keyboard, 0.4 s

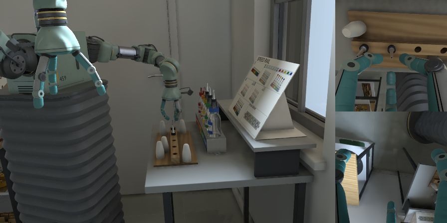R -246 116 640, 0 100 0, 34 0 94, 142, tips 0 -82 147, 71 41 147, -71 41 147. L 0 390 1312, 0 100 0, 54 0 -84, 34, tips 0 25 147, 21 -12 147, -22 -13 147. Base. Camera 516, -2 27 96, 100 7 0

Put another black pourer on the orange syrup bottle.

L> a1 f7
